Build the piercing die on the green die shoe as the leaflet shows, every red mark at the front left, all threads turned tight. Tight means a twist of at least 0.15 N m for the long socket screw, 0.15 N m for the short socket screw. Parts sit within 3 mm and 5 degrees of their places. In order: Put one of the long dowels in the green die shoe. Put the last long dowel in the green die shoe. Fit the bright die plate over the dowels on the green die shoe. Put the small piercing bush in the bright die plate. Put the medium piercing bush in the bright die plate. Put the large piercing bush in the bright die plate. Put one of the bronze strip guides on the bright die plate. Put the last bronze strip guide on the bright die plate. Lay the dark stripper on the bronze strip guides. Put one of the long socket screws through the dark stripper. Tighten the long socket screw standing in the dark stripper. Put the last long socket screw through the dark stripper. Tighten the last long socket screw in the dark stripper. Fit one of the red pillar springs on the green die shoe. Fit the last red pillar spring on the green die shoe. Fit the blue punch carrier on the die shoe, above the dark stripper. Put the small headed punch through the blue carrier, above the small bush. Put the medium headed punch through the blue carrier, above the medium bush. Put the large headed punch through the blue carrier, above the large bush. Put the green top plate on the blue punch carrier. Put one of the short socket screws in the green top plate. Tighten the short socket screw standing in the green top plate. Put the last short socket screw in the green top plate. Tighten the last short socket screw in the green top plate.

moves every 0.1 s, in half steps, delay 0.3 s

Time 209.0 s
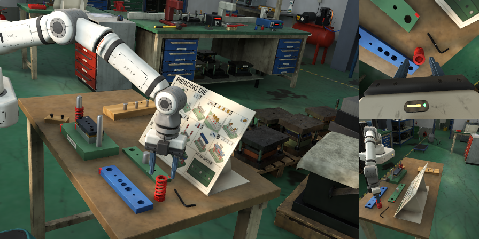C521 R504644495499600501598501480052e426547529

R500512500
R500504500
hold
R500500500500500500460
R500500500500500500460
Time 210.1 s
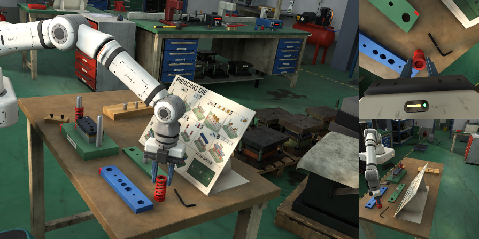C521 R504648495499600501598501480034e427549529

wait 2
R498482500
R494466504
R479456521
R463456539
R448454555
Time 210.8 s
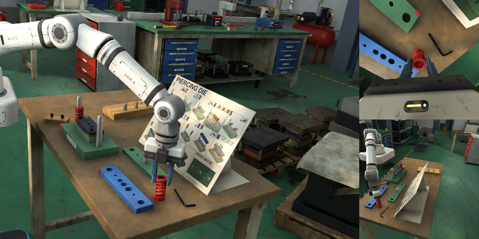C521 R503645495499600501598501480033e426546530

R438454562
R436452566
R434452568
R434452568
R434452568
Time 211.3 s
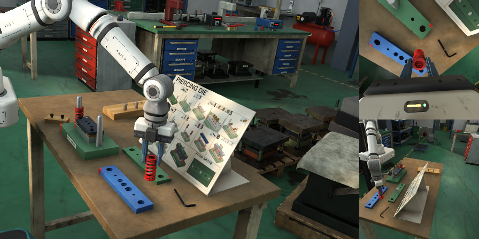C521 R489633509500600500598500480033e417523538

R436452566
R436454568
R434454568
R434452568
R434452566
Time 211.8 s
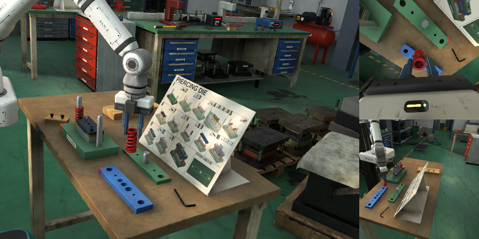C521 R474622526500600500598500480033e403503549

R436452566
R438454566
R440458564
R448472555
R459490541
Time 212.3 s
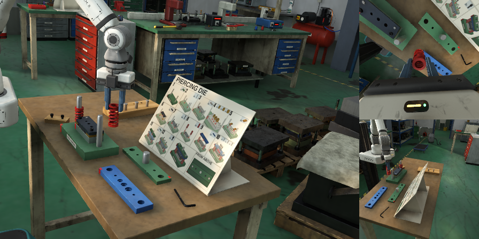C521 R454608546500600500598500480033e384489559

R479512523
R494522508
R502516500
R500506498
hold
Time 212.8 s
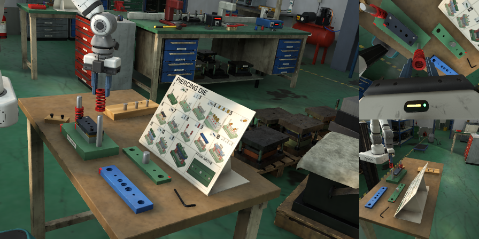C521 R445606555499600500598501480033e377485563

hold
R502504500
R502508502
R500510502
R500510500
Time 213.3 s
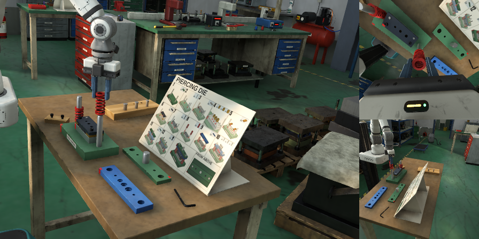C521 R445608555499600501598501480033e378486563

R500510500
R500512500
hold
hold
hold
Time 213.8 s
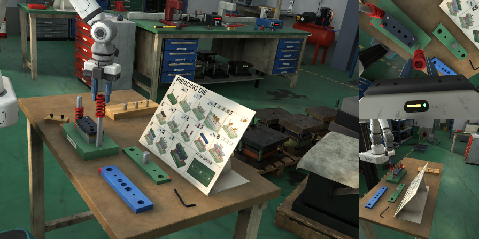C521 R446611555499600501598501480033e380487563

R500514500
R500532500
R500546500
R500552500
R500556500
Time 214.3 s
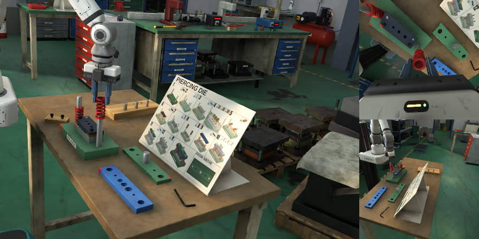C521 R446615555499600501598501480033e383488563

R500558500
R500558500
R500554500
R500544500
R500532500
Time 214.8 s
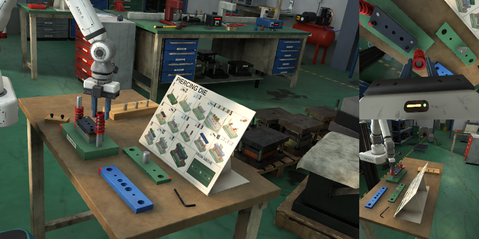C521 R446629555499600501598501480033e394494561

R500522500
R500514500
R500506500
hold
hold
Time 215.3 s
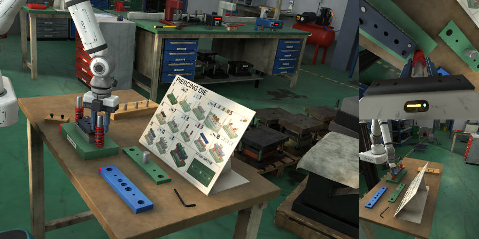C521 R446639555499600501598501480033e401499561

R500500500500500500512
hold
hold
hold
hold
hold
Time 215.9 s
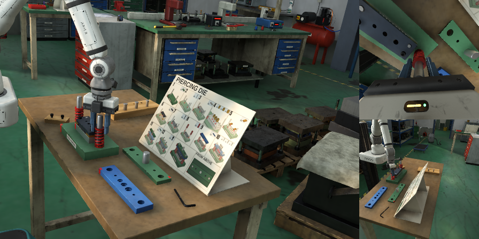C521 R446639555499600501598501480045e401499561

R500492500
R500476500
R498456500
R498438500
R502424492500498500528
R511414480500496500500
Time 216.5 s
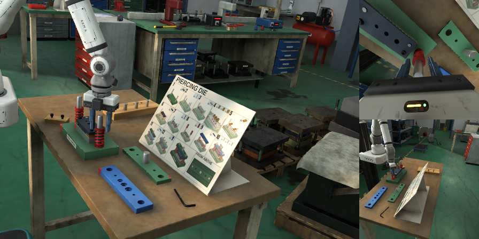C521 R446634555499600501598501480045e397496561

R521436461500488500500
R536480437500478500500
R544520423500472502500
R544540423500468502500
R540544429500466500500
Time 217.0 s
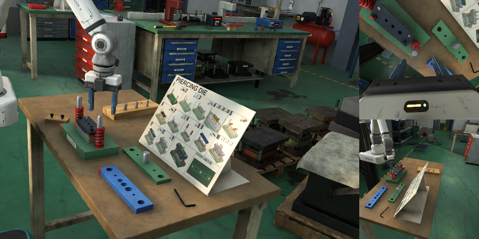C521 R450618547500600501599500490073e388491559

R536542433500464498500
R536542433500464498500
R536542435498464500500
R538542435498466500500
R540542433498466500500
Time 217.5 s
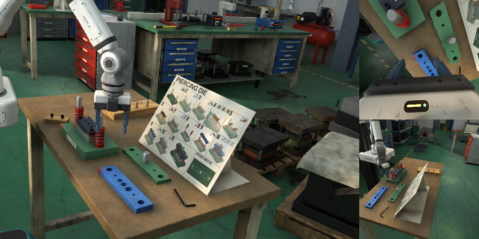C521 R462631526499600501597500525073e401502547

R540544429500466498500
R540546427500468498500
R534546435498474500500
R527548451498484500500
R517544472500492498500
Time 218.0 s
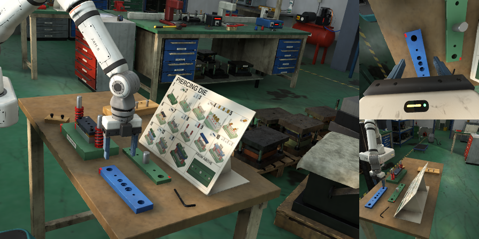C521 R471641509499600501586500551073e412517536

R506536488
R500522496
R500510500
hold
hold
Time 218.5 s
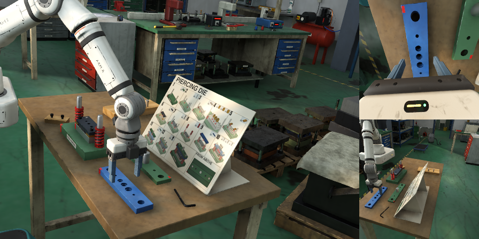C521 R475652502499600501581500558073e417527530

hold
R500510500
R500522500
R500530500
R500530502
R500526500
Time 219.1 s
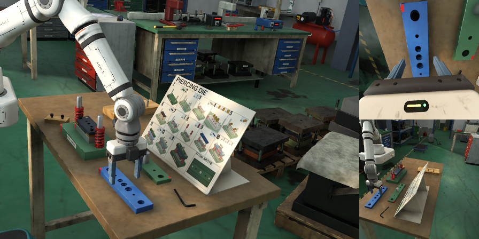C521 R475654502500600501581500558073e418528530

R500520500
R500512500
hold
hold
R500498500500500500460
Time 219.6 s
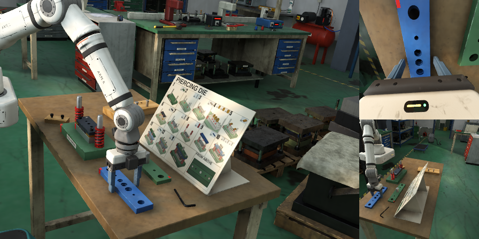C521 R475661502499600501581500558073e420533529

R500498500500500502460
R500500500500500500460
R498500500500500500460
R498500500500500500460
R500498500500500500460
R500498500500500500490
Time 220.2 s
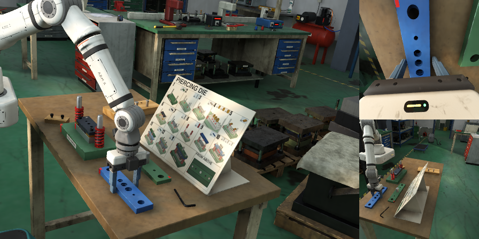C521 R475661502499600501581500558056e420533529

R500498500500500500490
R500498500500500500490
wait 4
R500482500
R500462500
R500434500
R498414504
R491392518
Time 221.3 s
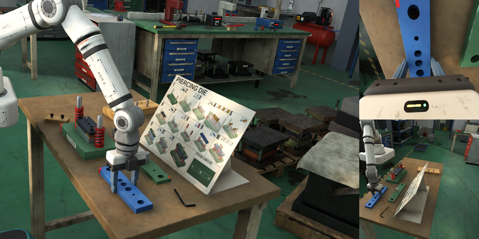C521 R475658502499600501581501558056e419531530

R483390534
R475398547
R466412559
R466416563
R466416565
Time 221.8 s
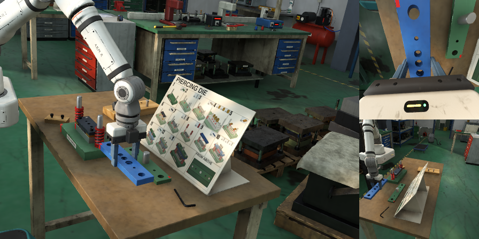C521 R472636508499600501582500558056e410514537

R464418567500502500500
R462422571
R458432575
R454440579
R450452583
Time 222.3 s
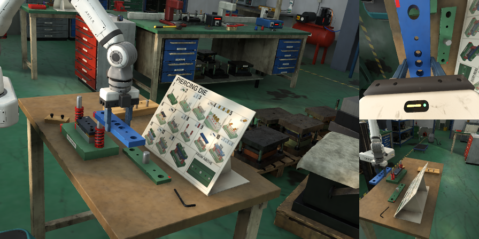C521 R463617526499600500582500557056e396498549

R448462585500502500500
R446476586
R444488586
R442500584502500500500
R442508584
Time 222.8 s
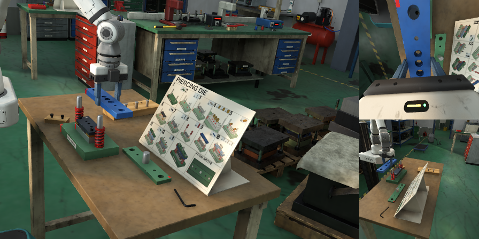C521 R450607548499600500583501556056e381487561

R444512582
R448514577
R456522561
R469526543
R483526524
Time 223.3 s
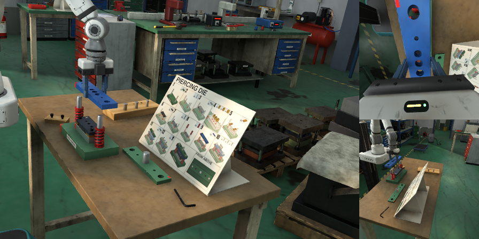C521 R435612570500600500583500556056e373484569

R494520508
R498508500
hold
hold
hold
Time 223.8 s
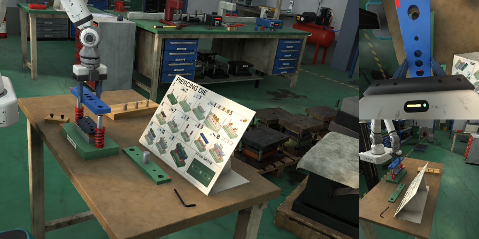C521 R431620576499600501583500556056e377485571

R500494500500502500500
R500500500
R498502500
R498500500
R498496500
R498496500
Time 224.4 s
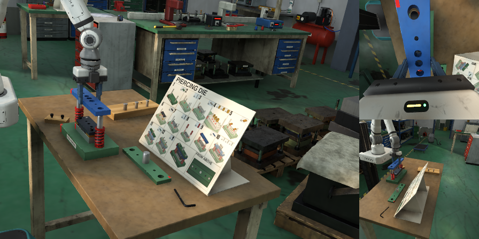C521 R431622576499600501583501555056e379486572

R498500500
R498502500
R500498500
hold
hold
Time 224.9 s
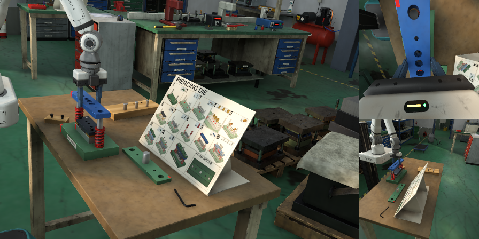C521 R431624576499600501583500555056e381487572

R498504500
R498520500
R500526500
R500524500
R500516500
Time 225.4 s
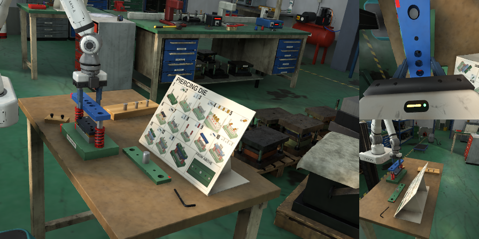C521 R431628576499600501583500555056e385489572

R500506500
R500496500500500500500
hold
hold
R498502500500500500511
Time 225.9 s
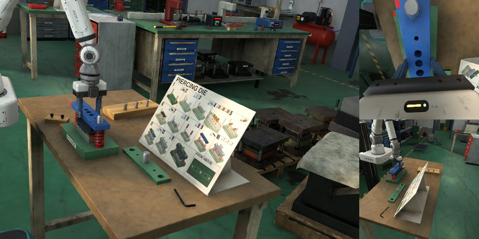C521 R431634576499600501583501556056e390492572

hold
hold
hold
R498490500
R498472500
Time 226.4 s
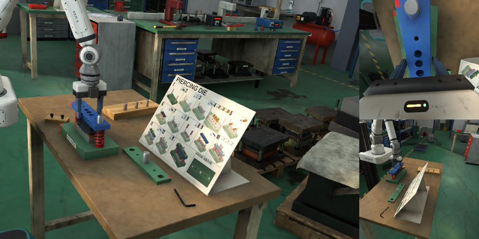C521 R431634576499600501583500556067e391492572

R504454508
R509442522
R523454547500500500467
R538482575500498500500
R547506593
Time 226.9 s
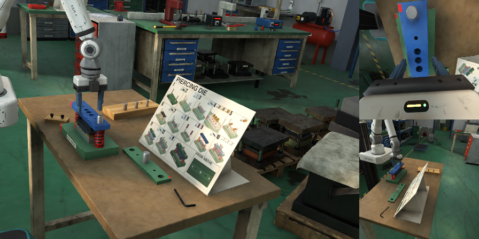C521 R432626578499600501583500555067e383488573

R549514599500496500500
R549514599
R547512597502496500500
R549514597
R549514597502496500500
